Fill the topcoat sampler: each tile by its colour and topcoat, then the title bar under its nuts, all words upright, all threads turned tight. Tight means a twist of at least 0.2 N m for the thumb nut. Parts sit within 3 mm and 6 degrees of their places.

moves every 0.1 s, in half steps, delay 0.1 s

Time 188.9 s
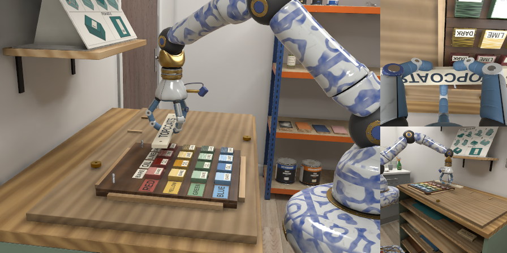C517 R484582520500600502443502418048t500469636i526513636m469518638e540494466

R438500395500504500500
R439498397i495502499m509495496
R444502405500502500500
R456512426
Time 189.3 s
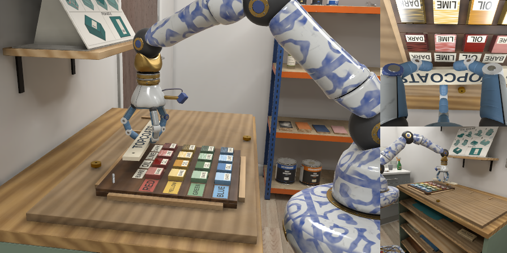C517 R470582497500600502441501419048t500469636i526513636m469518638e537495456

R469518449
R483518475m509495497
R493516490
hold
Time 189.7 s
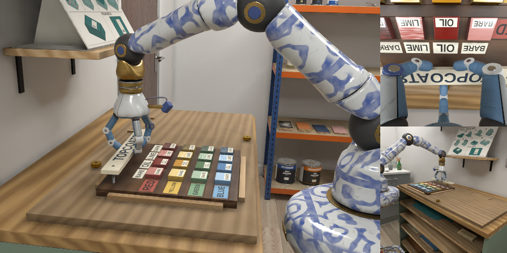C517 R463586485500600502440502420048t500469636i526513636m469518637e533497451

R500502500
hold
hold
R504500502497502502500
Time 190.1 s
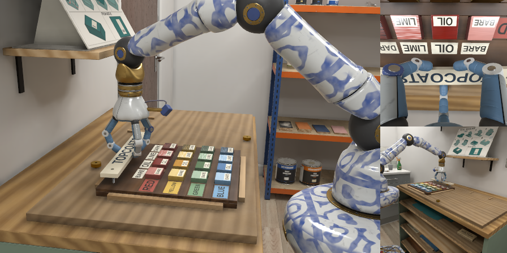C517 R463587485500600502440501420048t500469636i526513636m469518637e533498451

R507502503497504502500
R506502501t500501499
R503504501
R500504500498500501500
